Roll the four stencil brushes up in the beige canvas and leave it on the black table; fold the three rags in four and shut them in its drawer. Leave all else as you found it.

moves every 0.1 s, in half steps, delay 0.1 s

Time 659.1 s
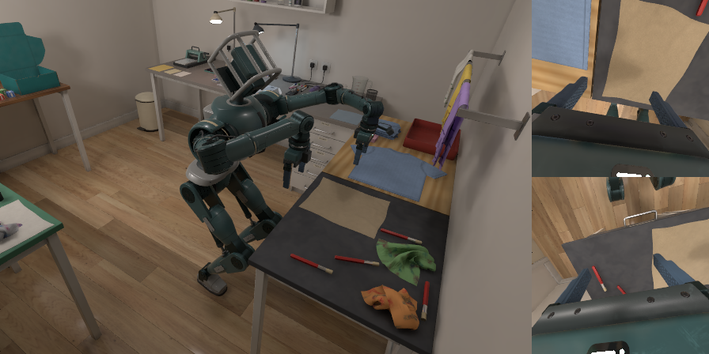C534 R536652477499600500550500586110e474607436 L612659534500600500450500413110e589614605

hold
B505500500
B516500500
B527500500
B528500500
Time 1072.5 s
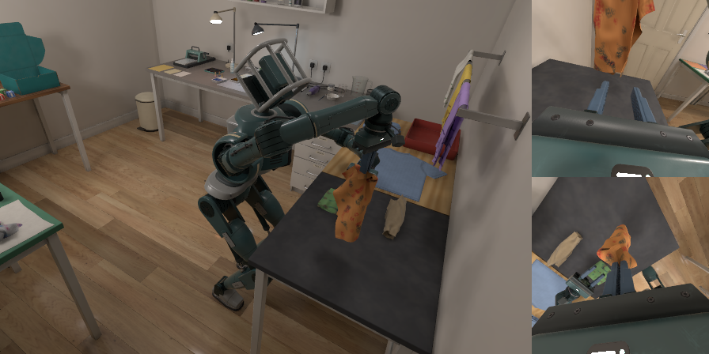C534 R583618443500600500418500443003e512588431 L593663479450518415414500550040e610667599

hold
hold
hold
hold
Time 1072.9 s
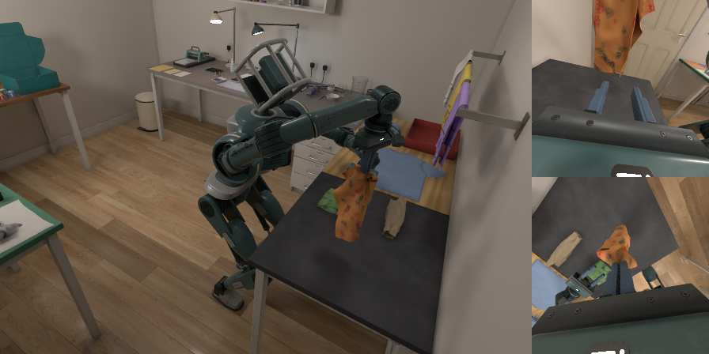C534 R583618443500600500418500443003e512588431 L593663479450518415414500550040e610667599

hold
hold
hold
hold
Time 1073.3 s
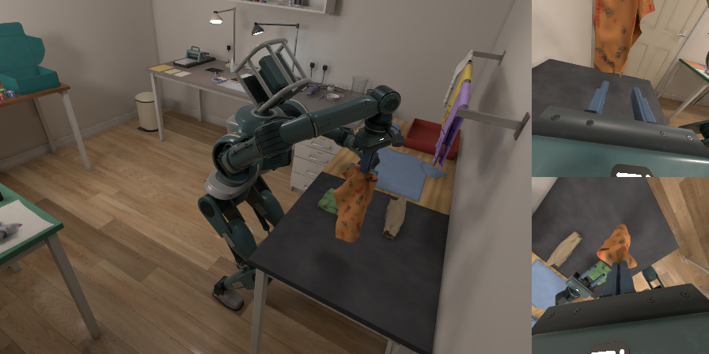C534 R583618443500600500418500443003e512588431 L593663479450518415414500550040e610667599

hold
hold
hold
hold
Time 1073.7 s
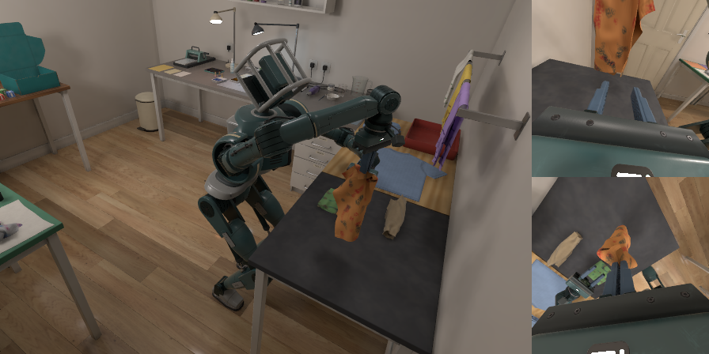C534 R583618443500600500418500443003e512588431 L593663479450518415414500550040e610667599

hold
hold
hold
hold
hold
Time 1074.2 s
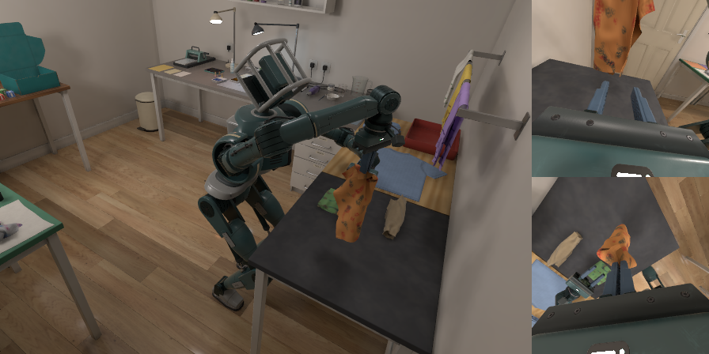C534 R583618443500600500418500443003e512588431 L593663479450518415414500550040e610667599

hold
hold
hold
L495500494500500500496
L489500487
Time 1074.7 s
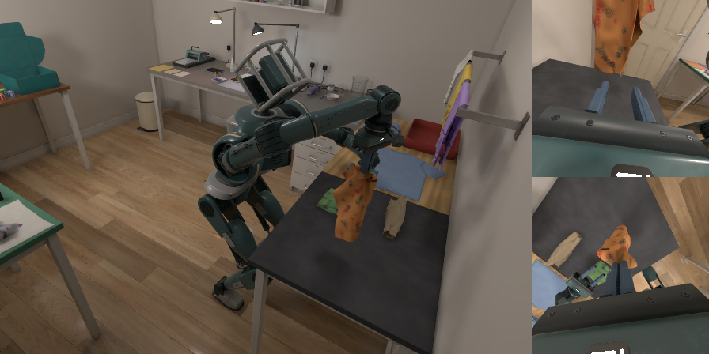C534 R583618443500600500418500443003e512588431 L592663478450518415414500550036e611667598

L484502481
L484502478
L483502476
L482502477e505496479
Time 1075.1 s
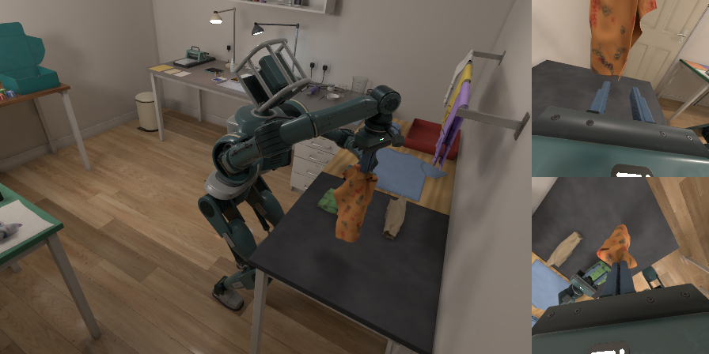C534 R583618443500600500418500443003e512588431 L589664474450518415414500550036e611667594

L483502476e505496479
L483502476497500500497e505498476
L483502476497500500497e503500475
L483502476500500500500
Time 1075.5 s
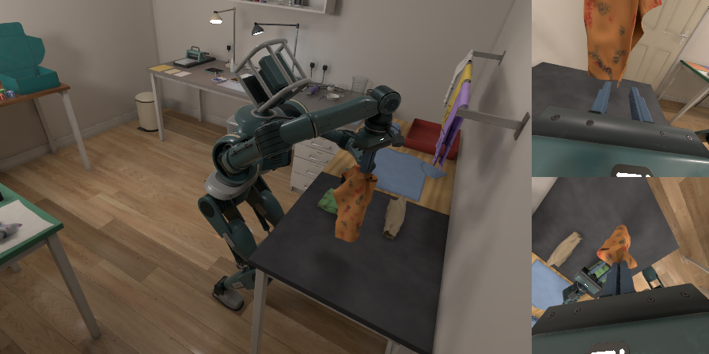C534 R583618443500600500418500443003e513588431 L585664468450517415414500551033e612667589

L486502475
L486504475
L488504476
L488504479
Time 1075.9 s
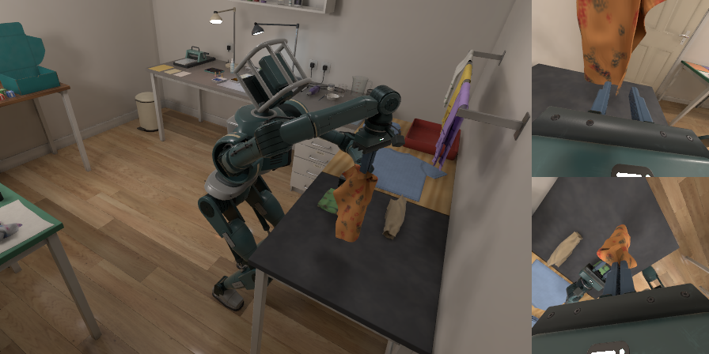C534 R583618443500600500418500443003e513588431 L582665462450517415414500550033e613667584

L489502485
L493500490
hold
L500500497
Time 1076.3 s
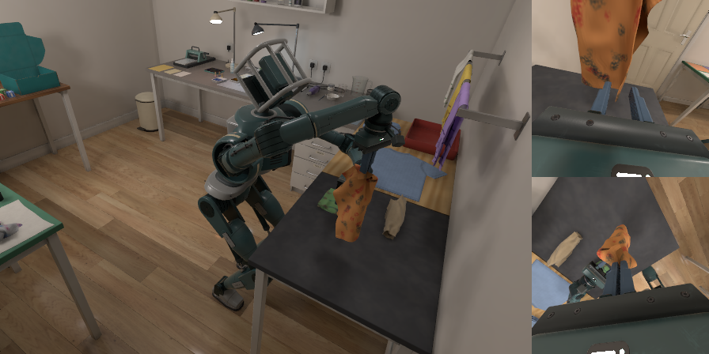C534 R583618443500600500418500443003e513588431 L581665461450517415414500550033e613667581

L500500500500500500487
L500500500
hold
hold
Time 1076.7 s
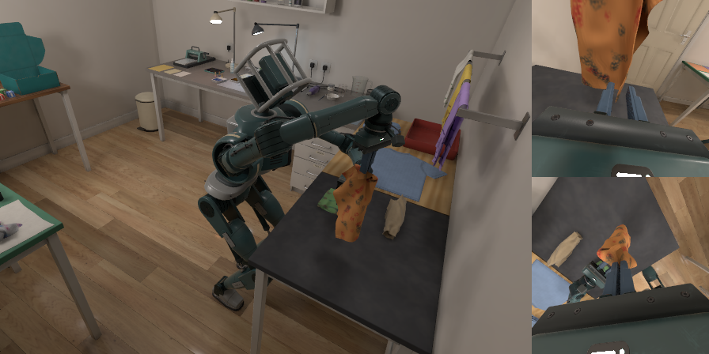C534 R583618443500600500418500443003e513588431 L581665460450517415414500550020e613667581

L500500500500500500480
hold
hold
hold
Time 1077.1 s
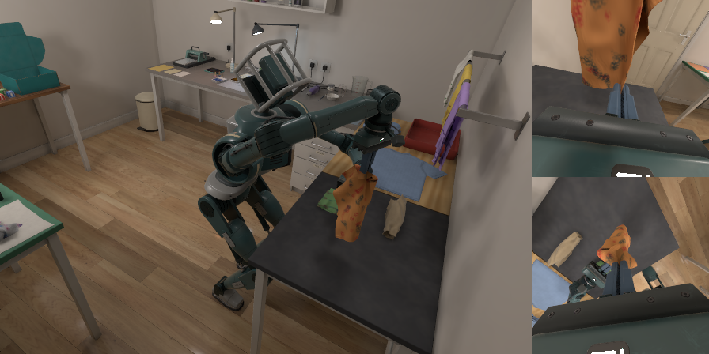C534 R583618443500600500418500443003e512588431 L581665460450517415414500550002e613667581

hold
hold
hold
hold
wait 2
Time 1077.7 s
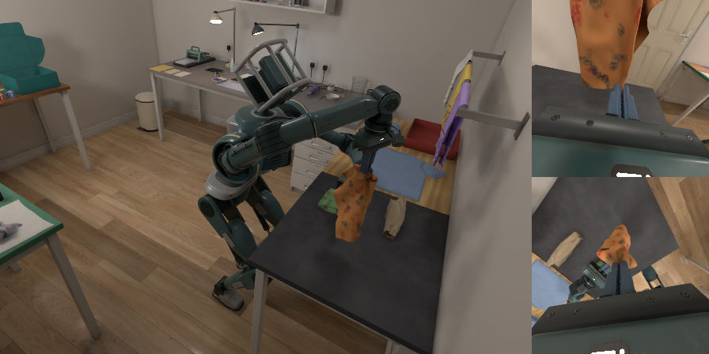C534 R583618443500600500418500443003e512588431 L581665460450517415414500550002e613667581

hold
R494502495503506500500 L501496506505500496500
R487504488504512501500 L502492511513500492500
R480506483506518502500 L502488514518502488500
R477508481508524503500 L503486517521502488500
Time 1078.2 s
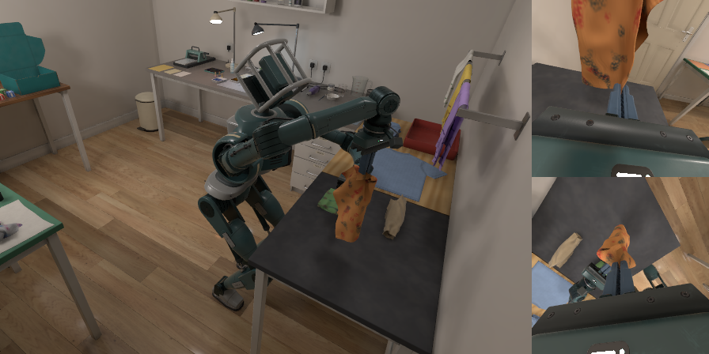C534 R580619441500600503413501451003e510589429 L581664462451526417414500551002e615660582

R477510481509526504500e475502487 L503484517524500488500e516426502
R476510482509524504500 L504484515525498486500
R476510482509524504500 L504482515523500485500
R477510484509526504500 L504482515522500486500
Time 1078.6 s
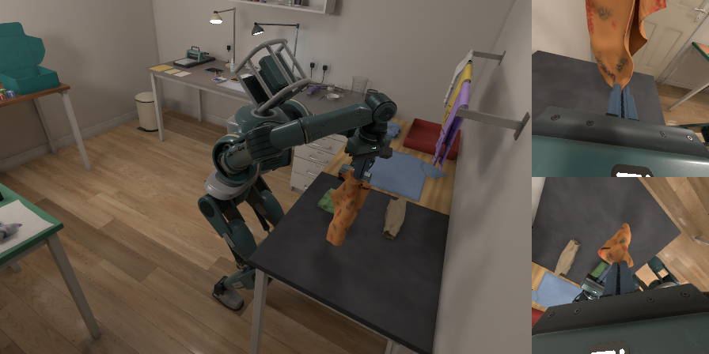C534 R575621437498600510405501468003e505590426 L582659466455545423414500551002e618644582

R477512484508526503500 L503482512522500486500
R478512486509524501500 L502482511522500486500
R478514486512524501500 L500482510524500488500
R478516486512524501500 L500482510525500486500
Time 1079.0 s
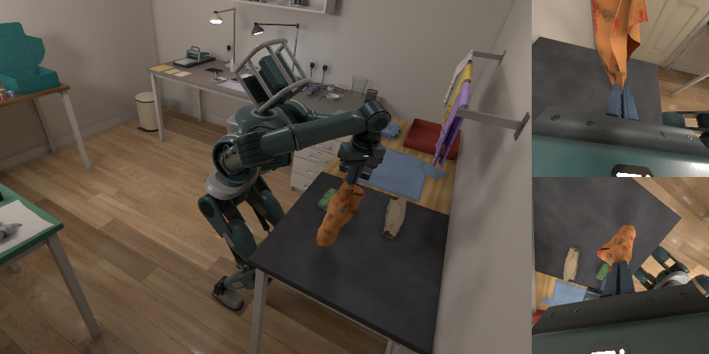C534 R570624434499599516401501485003e499593422 L582656468460560431414500550002e618633578

R478516486510524500500 L502480511523500485500
R477518488510524500500 L500480510522502486500e491446479
R478518489512526501500 L501480508522500486500
R478520489512526501500 L500480507522500486500
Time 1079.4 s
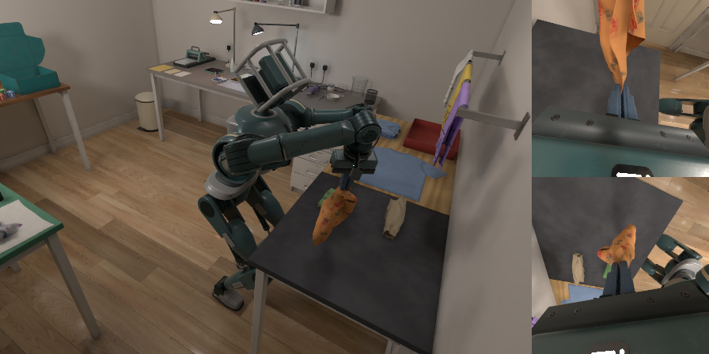C534 R565628431503597525400501506003e491597417 L583651471467576444414500551002e616622573

R480520493510524500500 L500480507522500486500
R481520496510524500500 L500480507522500486500
R481520499511524498500 L498480506522500486500
R483522500510524497500 L498480503523500485500
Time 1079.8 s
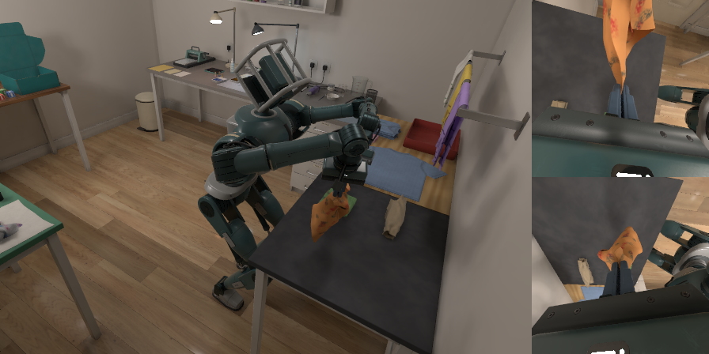C534 R561632430508595531403500523003e483602414 L582647472474586457414500551002e612613567

R483524500510524497500 L498482503525500486500
R484524501510524497500 L498482506524500488500
R487522501508522496500 L498482506521500488500
R489520502507520497500 L498484503518500488500
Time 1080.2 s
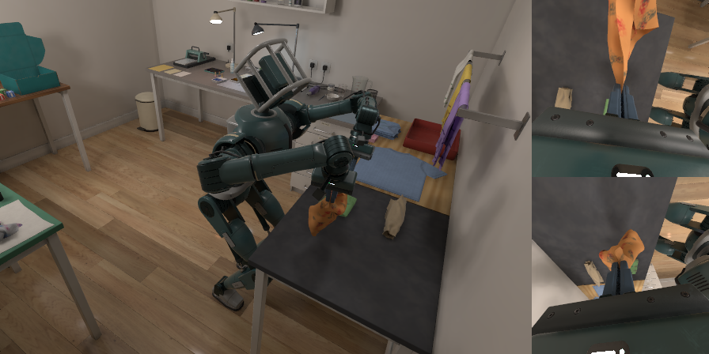C534 R557638430517592535409501542003e475607412 L582642473485595475414500551002e607605559

R490516503506516499500 L497488500514500491500
R493512503504512498500 L499492502509500494500
hold
L500500500501500498500
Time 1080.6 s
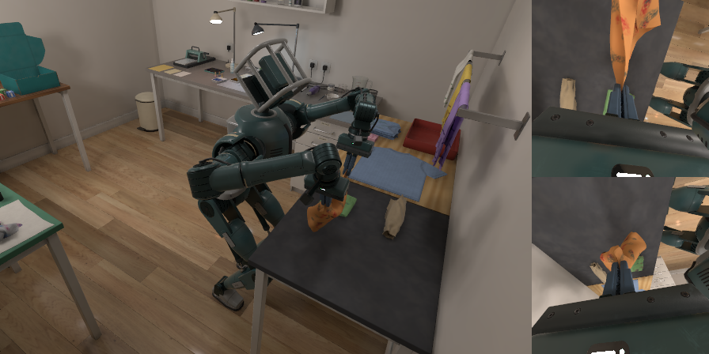C534 R556640431522591536413501550003e471611411 L581640473489598482414500551002e604602555

R500500500
hold
hold
hold
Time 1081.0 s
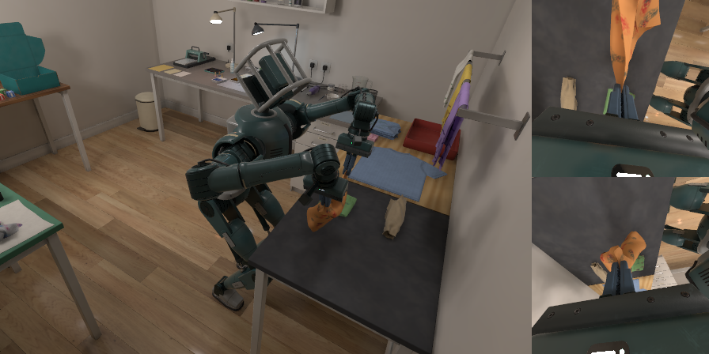C534 R555640431522591536413501550003e471610411 L581640473490598482414500551002e604602555

hold
R502506504507500497500 L500492503503500500500e493488500
R505510511515502493500 L501484506504500498500
R507516515520502490500 L501476506506500495500
R509518519522500486500 L501472506508500496500
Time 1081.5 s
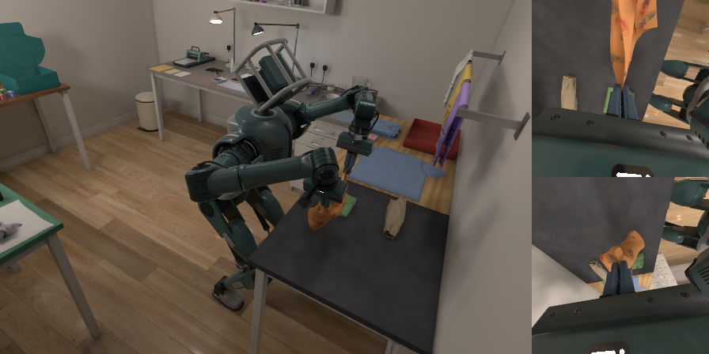C534 R556642432525587542414500551003e469614410 L582638474491598484414500551002e602599554

R511520523522500486500 L501470506511500495500
R512520524524500488500 L500470507509500494500
R511520525525500486500 L500472507509500494500
R513518527525500486500 L503472507509500494500
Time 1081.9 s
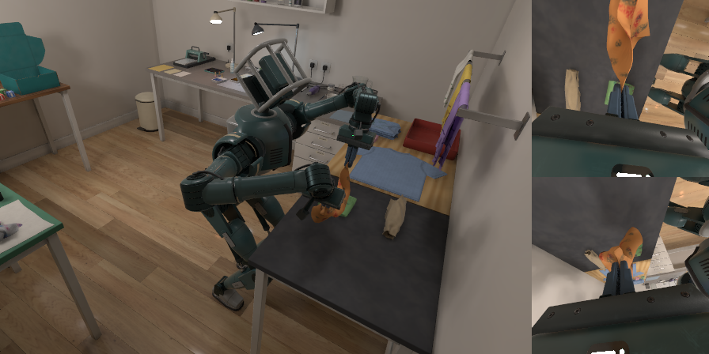C534 R559646437533575557414500551003e466620409 L582631476495599491414500551002e598596551

R513518529525500486500 L501472506509500494500
R515520531523500485500 L500470507509500494500
R515520533523500485500 L500470507512500494500
R515518533524500488500 L500470507512500494500e472478485
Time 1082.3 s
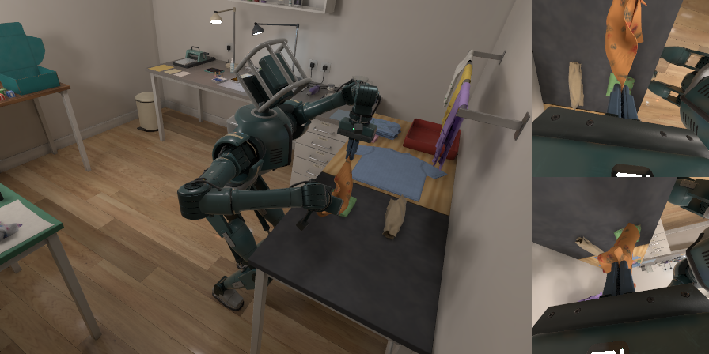C534 R562651445541557571414500551003e464626408 L582624477499600500414500551002e593592548

R517516534524500488500 L501470506510500493500e465472490
R519512536523500485500e504508498 L501470506510500493500e463472490
R519510538523500485500 L499472504512500494500e463478486
R519508538522500486500 L499472504511500495500e464480484
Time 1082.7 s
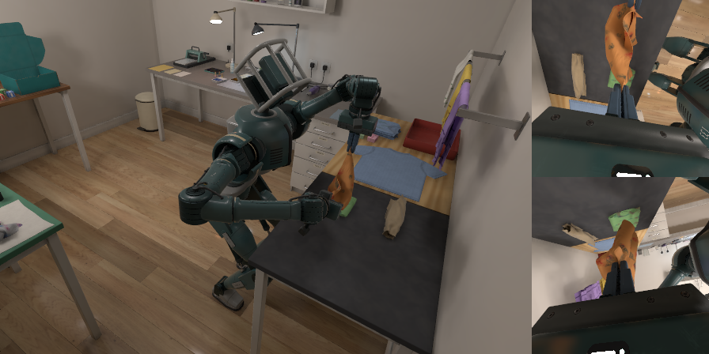C534 R565654452546542578414500551003e465628408 L582618478504600507414500551002e585587545

R518506537521500488500 L499472504509500494500e465482487
R517504534520500490500 L498474503509500494500e466486485
R512502528516500492500 L499482502506500495500e468484489
R509502519510500493517 L500488500504500498500e474484496
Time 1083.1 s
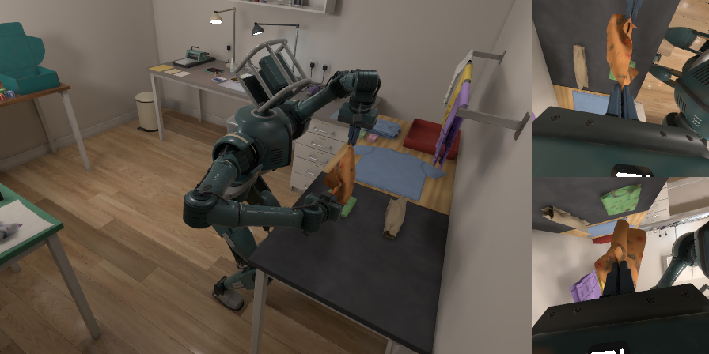C534 R569655460549525584414499551003e469630407 L581612479507599514414499551002e578583542

R505500511505502496500 L499492502e484490498
hold
hold
R501500498500500500520
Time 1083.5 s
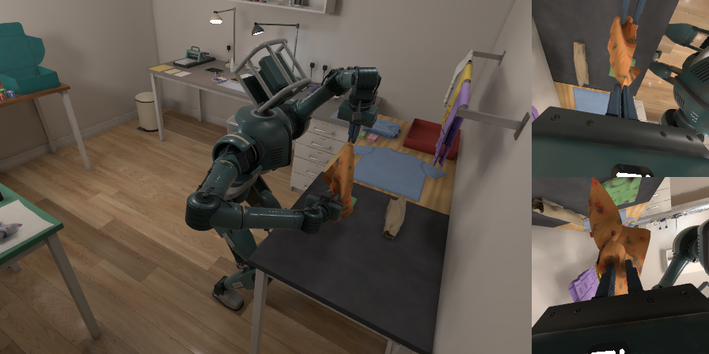C534 R570655462550521584414499551020e469631407 L581611479508599515414499551002e576582542

hold
R500500500 L500500500501500498500
hold
R498500499500500500504
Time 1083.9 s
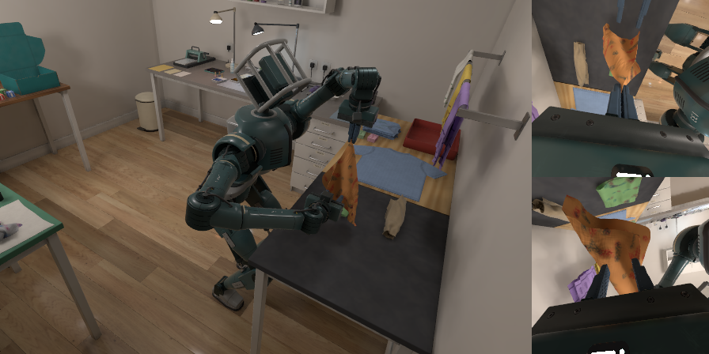C534 R570655462550521584414499551040e469631407 L581611479509598515414500551002e576582542

R496500495
R493500490
R487508481
R484516471
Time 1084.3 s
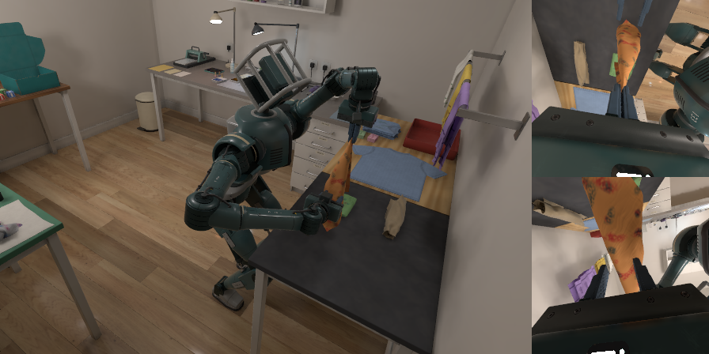C534 R569655460550521584414500551044e467632407 L581611479509598515414500551002e576582542

R480524463
R476530458
R476532461
R480532466
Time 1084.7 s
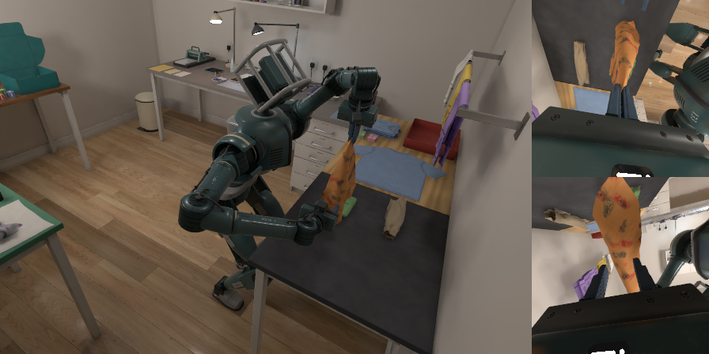C534 R564661452550521584414499551044e463634408 L581611479509598515414500551002e576582542

R484524474
R488516482
R494508491
hold
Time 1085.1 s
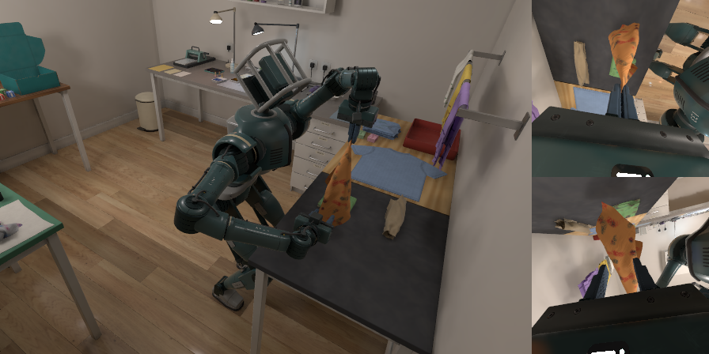C534 R561666447550521584414499551044e461636408 L581611479509598515414500551002e576582542

hold
hold
hold
hold
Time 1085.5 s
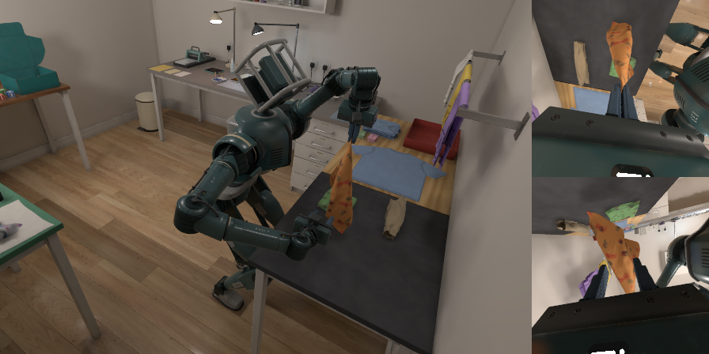C534 R561666447550521584414499551044e461636408 L581611479509598515414500551002e576582542

hold
hold
hold
hold
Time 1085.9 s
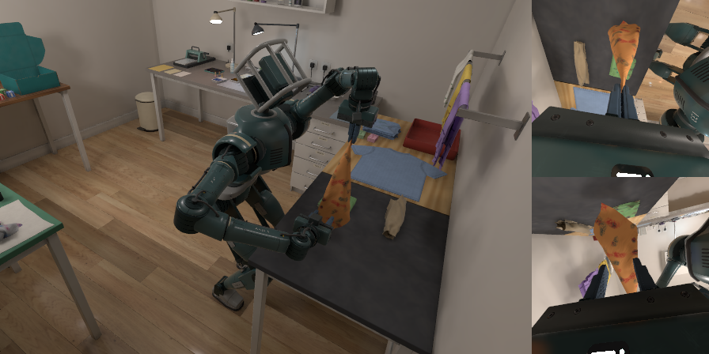C534 R561666447550521584414499551044e461636408 L581611479509598515414500551002e576582542

hold
hold
hold
hold
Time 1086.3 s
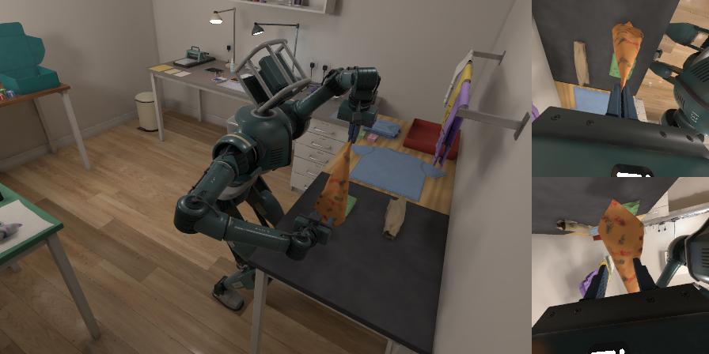C534 R561666447550521584414499551044e461636408 L581611479509598515414500551002e576582542

hold
hold
hold
hold
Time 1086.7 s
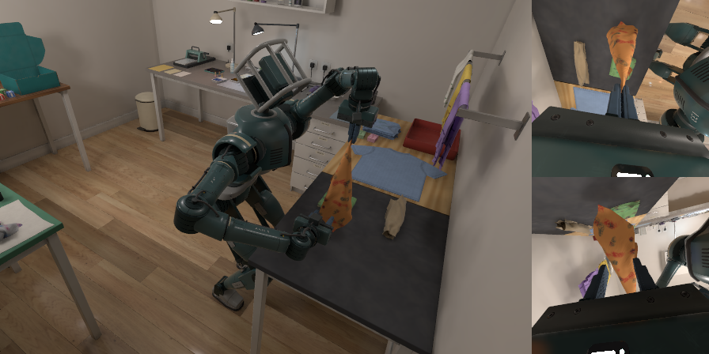C534 R561666447550521584414499551044e461636408 L581611479509598515414500551002e576582542

hold
hold
hold
hold
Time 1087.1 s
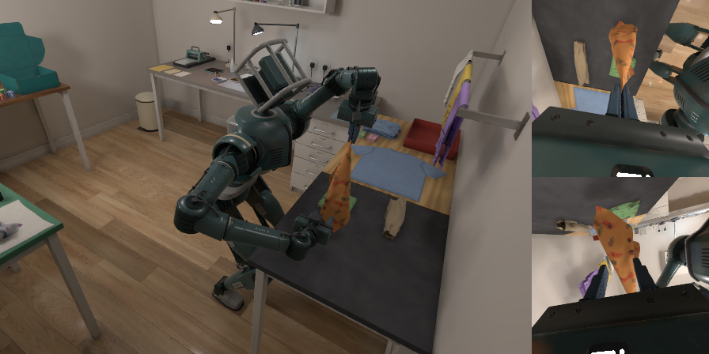C534 R561666447550521584414499551044e461636408 L581611479509598515414500551002e576582542

hold
hold
hold
hold
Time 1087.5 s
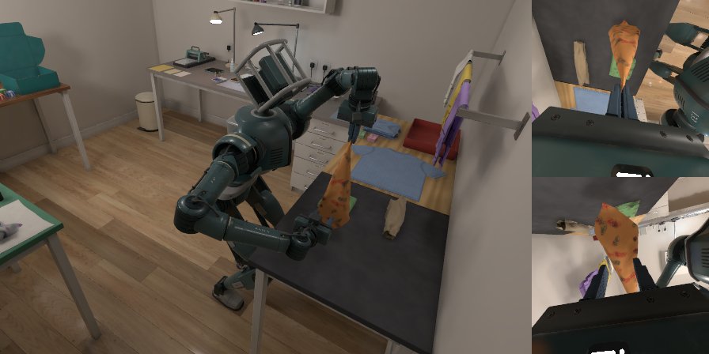C534 R561666447550521584414499551044e461636408 L581611479509598515414500551002e576582542

hold
hold
hold
hold
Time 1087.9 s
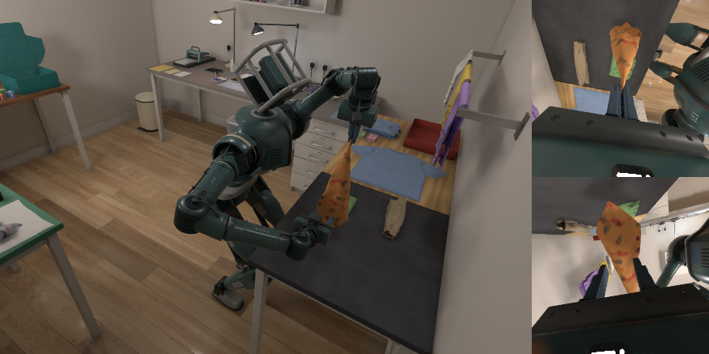C534 R561666447550521584414499551044e461636408 L581611479509598515414500551002e576582542

hold
hold
hold
hold
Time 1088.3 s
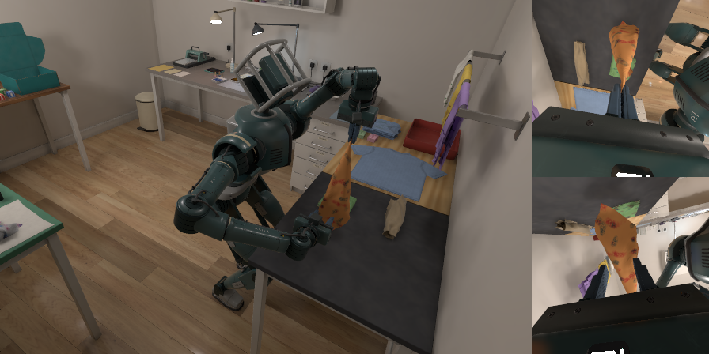C534 R561666447550521584414499551044e461636408 L581611479509598515414500551002e576582542

hold
hold
hold
hold
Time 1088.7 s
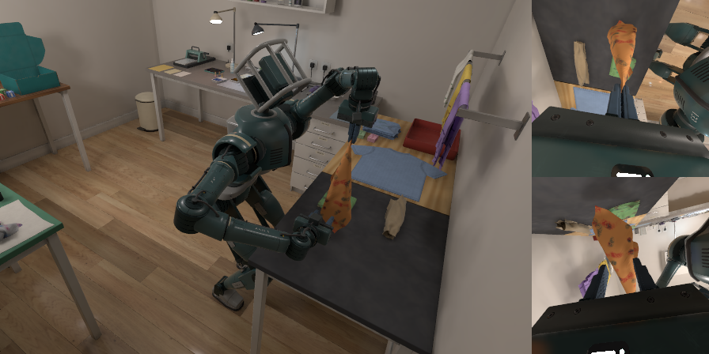C534 R561666447550521584414499551044e461636408 L581611479509598515414500551002e576582542

hold
hold
hold
hold
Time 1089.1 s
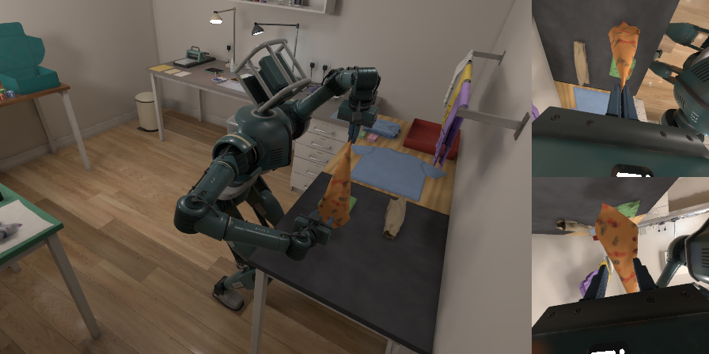C534 R561666447550521584414499551044e461636408 L581611479509598515414500551002e576582542

hold
hold
hold
hold
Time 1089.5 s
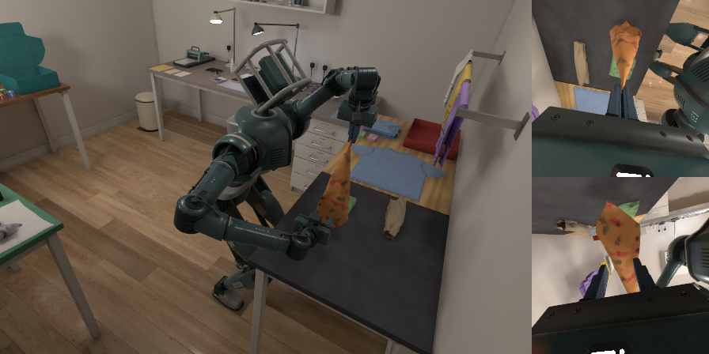C534 R561666447550521584414499551044e461636408 L581611479509598515414500551002e576582542

hold
hold
hold
hold
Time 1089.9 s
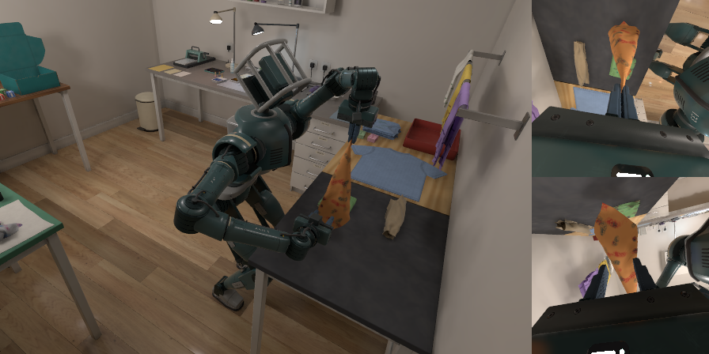C534 R561666447550521584414499551044e461636408 L581611479509598515414500551002e576582542

hold
hold
hold
hold
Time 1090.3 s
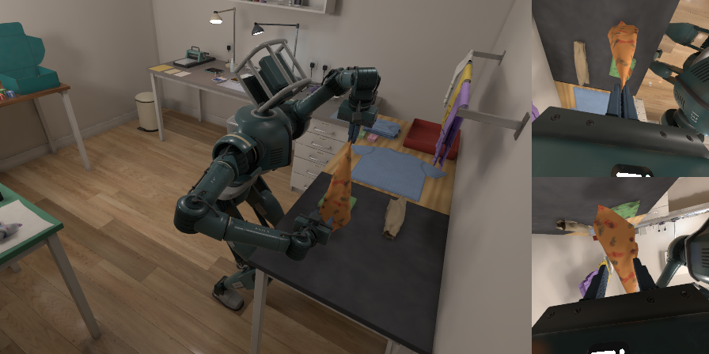C534 R561666447550521584414499551044e461636408 L581611479509598515414500551002e576582542

hold
L500500500500490500500
L500500500500482500500
L500502500500474500500e492496497
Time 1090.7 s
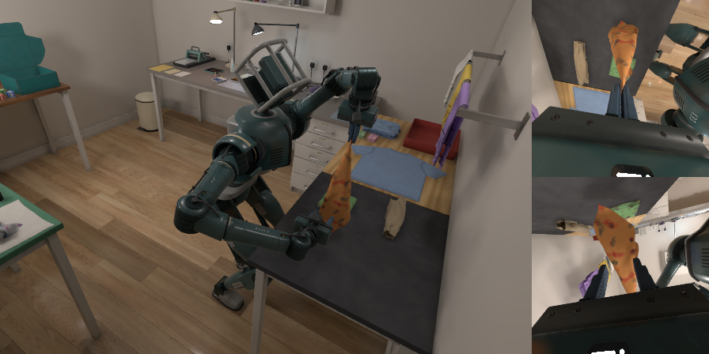C534 R561666447550521584414499551044e461636408 L581611479508598516411500545002e576582542

L500502500500468500500
L500498500500466500500e490496497
L500500500500466500500
L500500500500466500500e491496499
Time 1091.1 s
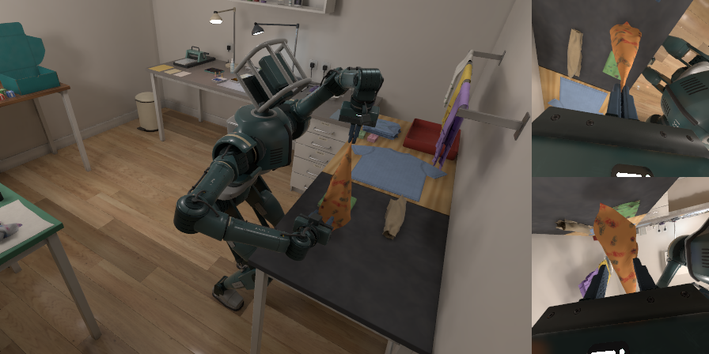C534 R561666447550521584414499551044e461635408 L581611479504598517402500521002e574581541

L500500500500468500500
L500498500500468500500
L500500500500466500500
L500502500500466500500e496498499
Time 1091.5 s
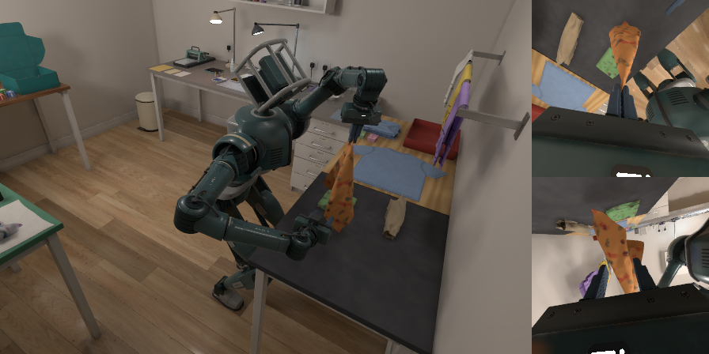C534 R561666447550521584414499551044e461635408 L581611479499598517400500500002e573581540

L500500500500466500500
L500498500498466499500
L500500500500466500500
L500500500500466500500
